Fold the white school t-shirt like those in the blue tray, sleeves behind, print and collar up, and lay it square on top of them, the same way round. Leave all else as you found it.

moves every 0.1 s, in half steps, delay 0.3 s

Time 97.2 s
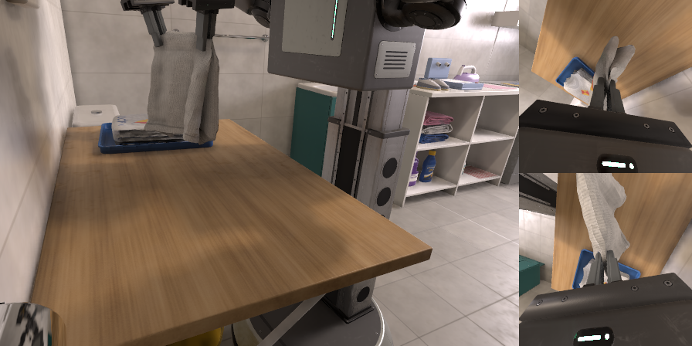C521 R442506462529596496442514419007e422432528 L469506443486596525443513419007e504434368

R498500524502490499500 L503500533502492499500
R498500520502492499500 L503500528502494499500
R500500519502494499500 L503500524502494499500
R499498517503494501500 L503500524502494499500
R499498514503494501500 L503500521503494501500
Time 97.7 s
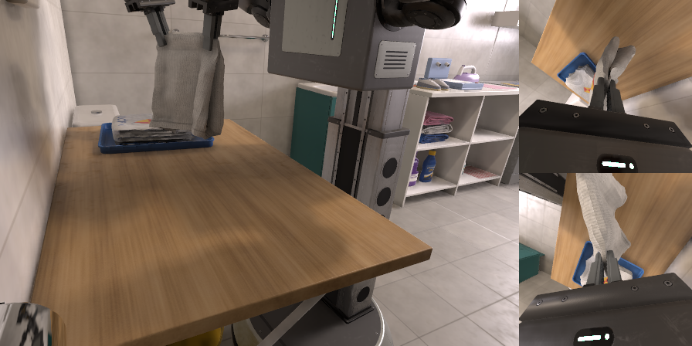C521 R441506470531595500451516415007e424429533 L470506453485596526450515415007e500433376

R499500514502494499500 L502498520503494501500
R500500512 L502498515
R499500510500496500500 L500500512500496500500
R500500507 L500500507
hold
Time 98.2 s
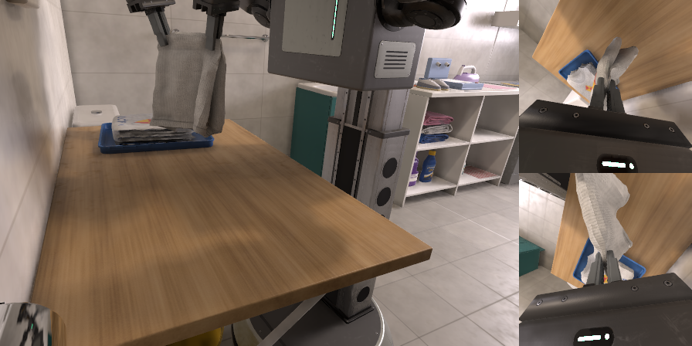C521 R441506474531595503455518413007e425429534 L471506458484595527455517413007e498433380

hold
hold
hold
hold
B500500497
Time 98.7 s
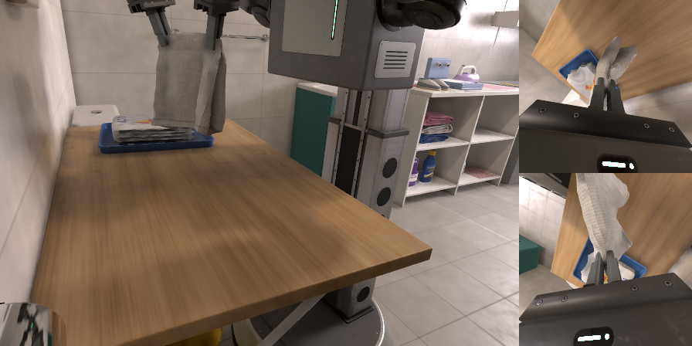C521 R441506475531595503456518412007e425429535 L471506460484595526456517412007e497433382

B500500488
B500500475
B500500462
R499500505 L500500504 B500500451
B500500442
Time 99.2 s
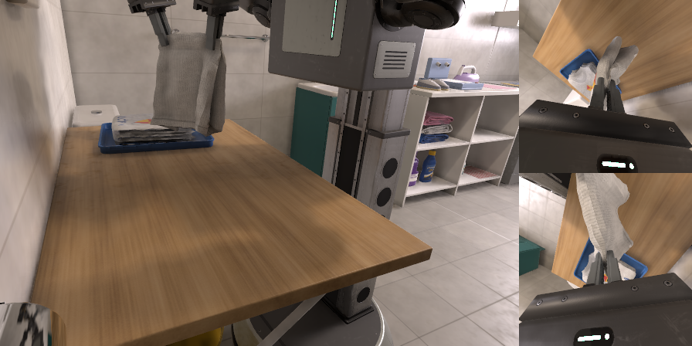C521 R441506477531595503454518413007e425429537 L470506461485595527454517413007e496433383

L502500503 B500500434
B500500429
R503498501 L501498502 B500500425
B500500424
L501498502500502500500 B500500423
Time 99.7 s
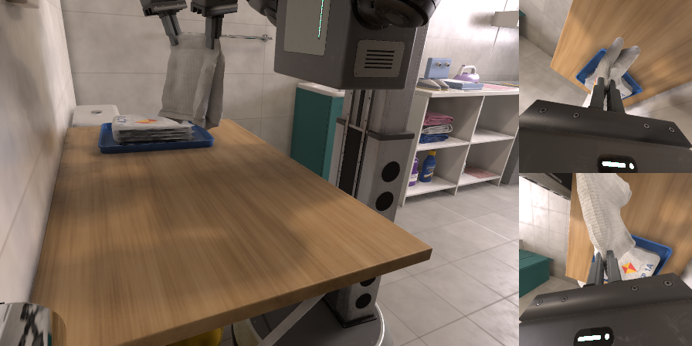C521 R443506501531595496437518424007e439429561 L468506480490595529437517424007e479433396

R501500502500502500500 L502500499 B500500424
B500500428
B500500435
R501498497 B500500444
B500500452
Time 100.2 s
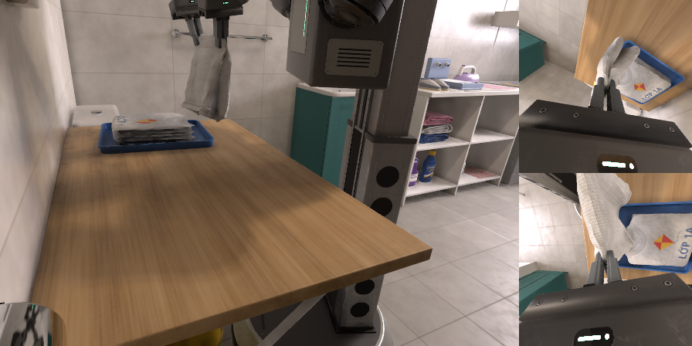C521 R454506532528595488418517446007e466429591 L472506504499595531418517446007e458433421

B500500462
R498500497 B500500475
B500500487
L500498496 B505500497
B515500501
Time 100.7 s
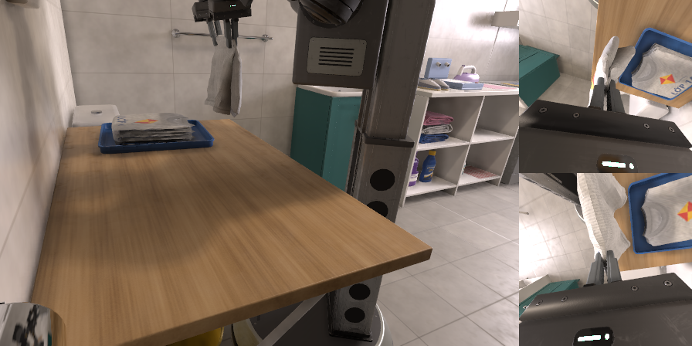C521 R465506550526595482409517462007e491429606 L478506519505595530409517462007e448433442

L495500496 B524500501
B523500501
hold
hold
hold
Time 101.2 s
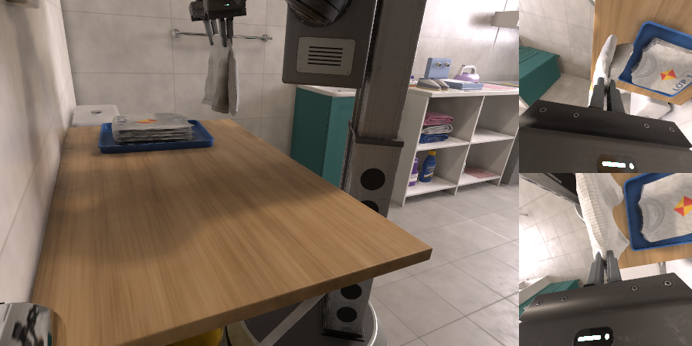C521 R459505552525595482409517463007e488429608 L472506521505595530409517463007e442433445

L519494496
R501498497
hold
hold
hold
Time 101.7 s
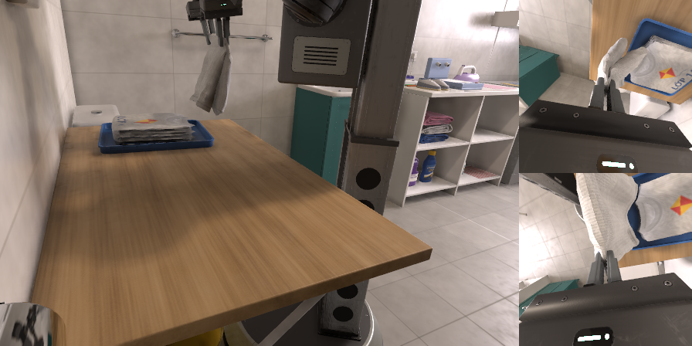C521 R459505552525595482409517463007e485429609 L472505521505595531409517463007e439433445

L508496498500500500500
hold
hold
hold
hold
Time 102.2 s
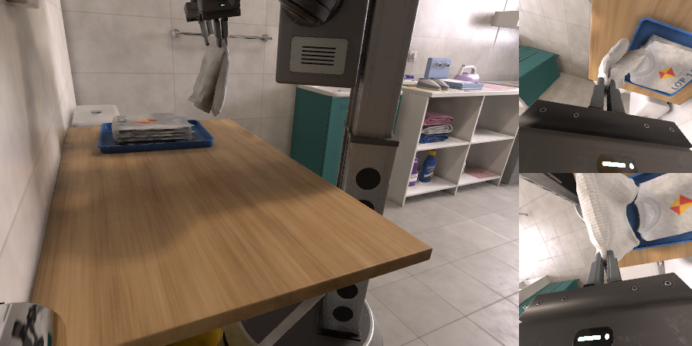C521 R457505552525595482409517463007e484429609 L470506521505595530409517463007e439433445

hold
hold
hold
hold
hold
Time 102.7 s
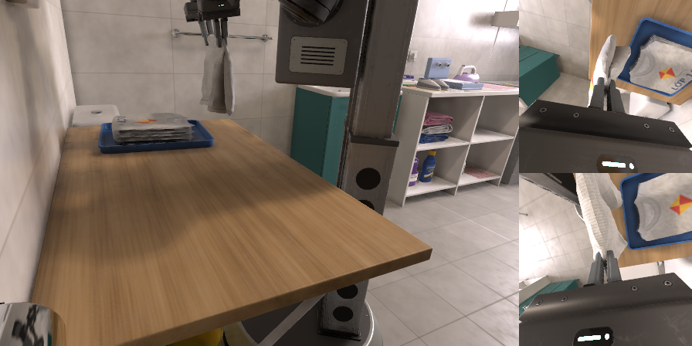C521 R457506552526595482409518463007e484429609 L470506521506595530409517463007e439433445

hold
hold
hold
hold
hold
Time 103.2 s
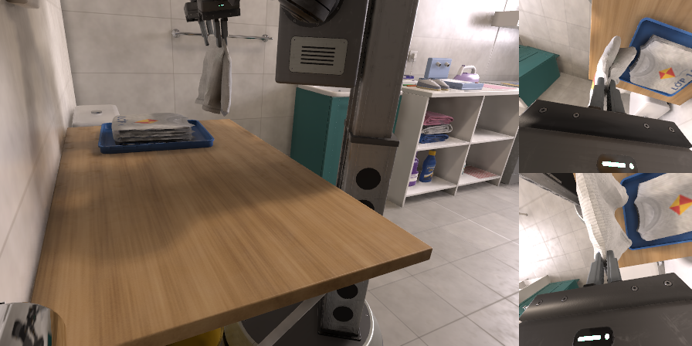C521 R457506552526595482409518463007e484429609 L470506521506595530409517463007e439433445

hold
hold
hold
hold
hold
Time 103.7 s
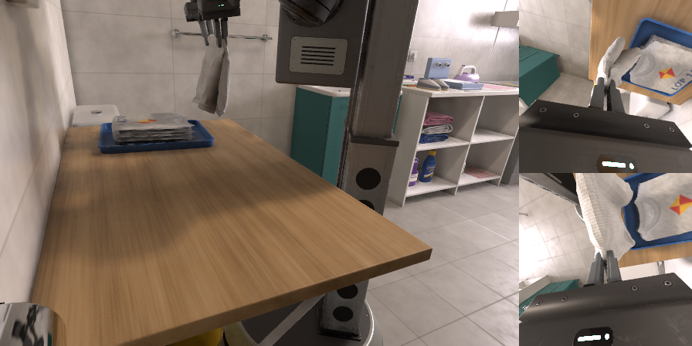C521 R457506552526595482409518463007e484429609 L470506521506595530409517463007e439433445

hold
hold
hold
hold
hold
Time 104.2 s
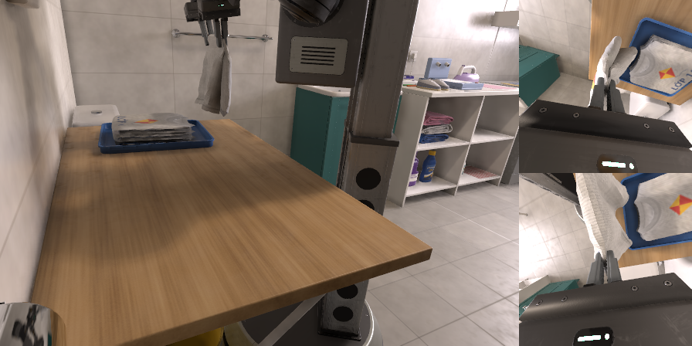C521 R457506552525595482409518463007e484429609 L470506521506595530409517463007e439433445

hold
hold
hold
hold
hold
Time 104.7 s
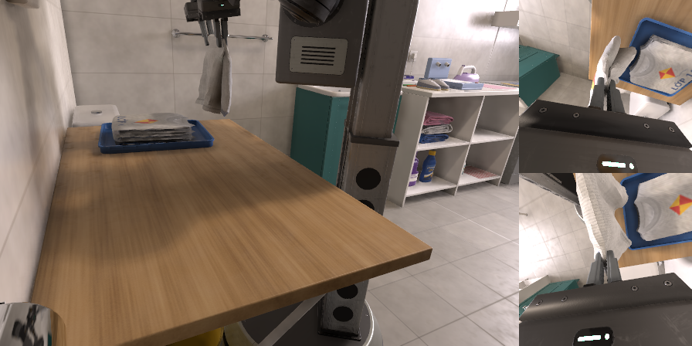C521 R457506552525595482409518463007e484429609 L470506521506595530409517463007e439433445

hold
hold
hold
hold
hold
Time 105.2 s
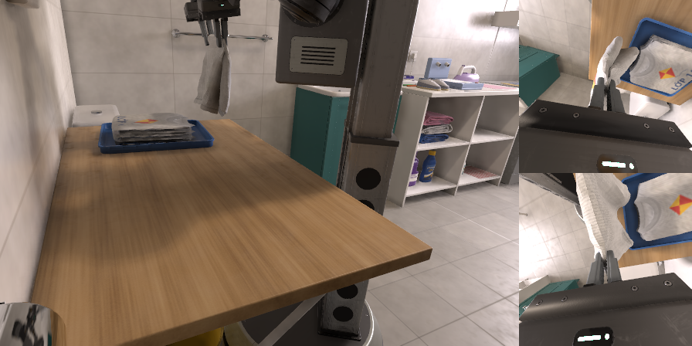C521 R457506552525595482409518463007e484429609 L470506521506595530409517463007e439433445

R498510497 L498510497
R494520494502498499500 L494520494502498499500
R490526492 L491526493501498497500
R486526492502498499500 L488524491501498497500
R485522490 L487520489
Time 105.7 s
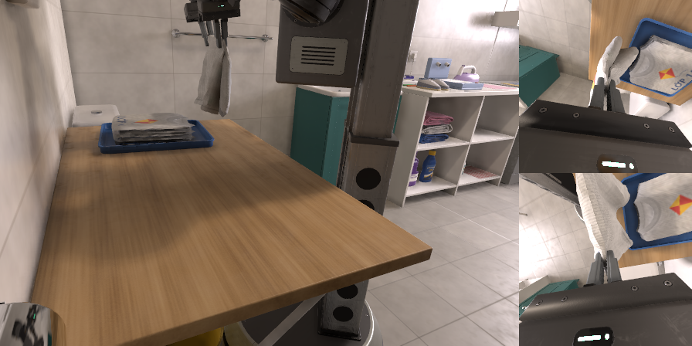C521 R457507552526595482409518463007e484429609 L470507521506595530409517463007e439433445

R485518490 L485518490
R482514490500500500500 L482514490502500499500
R478512490 L479512489
R471510487501500497500 L473510486
R466508485 L467508484
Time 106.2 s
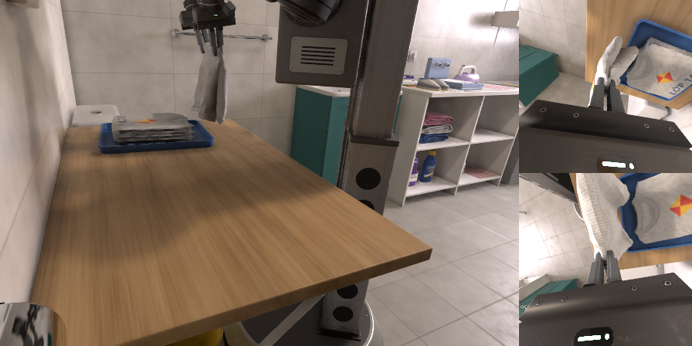C521 R454512550527595484410519462007e479432606 L467512519507595531410519461007e436438443

R465508484 L463508485501500497500
R463506485 L462506483
R462506483 L462506483
R460506484 L462506483
R462508483 L462508483
